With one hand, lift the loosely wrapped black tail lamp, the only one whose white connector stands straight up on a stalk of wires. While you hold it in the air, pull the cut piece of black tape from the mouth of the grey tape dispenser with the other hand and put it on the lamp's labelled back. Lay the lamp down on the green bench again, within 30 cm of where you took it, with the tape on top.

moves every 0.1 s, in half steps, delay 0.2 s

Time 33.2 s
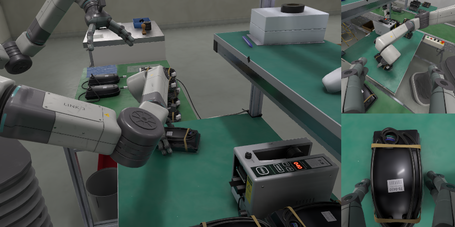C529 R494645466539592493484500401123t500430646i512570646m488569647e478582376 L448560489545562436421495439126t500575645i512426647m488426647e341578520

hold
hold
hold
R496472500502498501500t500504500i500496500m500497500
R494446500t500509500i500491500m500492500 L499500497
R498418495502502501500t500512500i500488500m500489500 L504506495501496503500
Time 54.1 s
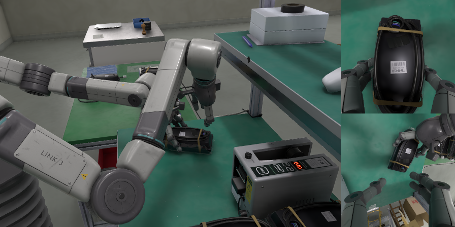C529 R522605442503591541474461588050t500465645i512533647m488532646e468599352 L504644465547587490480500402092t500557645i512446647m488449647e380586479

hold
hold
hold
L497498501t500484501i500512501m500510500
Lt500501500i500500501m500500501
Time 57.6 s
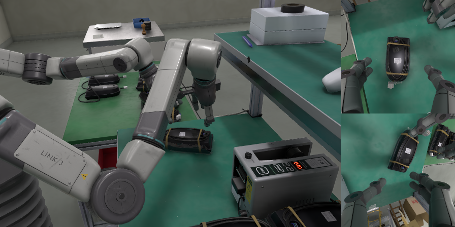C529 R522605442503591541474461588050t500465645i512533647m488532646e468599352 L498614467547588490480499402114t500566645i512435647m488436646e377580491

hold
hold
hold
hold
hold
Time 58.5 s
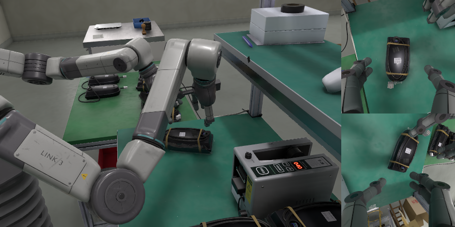C529 R522605442503591541474461588050t500465645i512533647m488532646e468599352 L498614467547588490480499402114t500566645i512435647m488436646e377580491

done
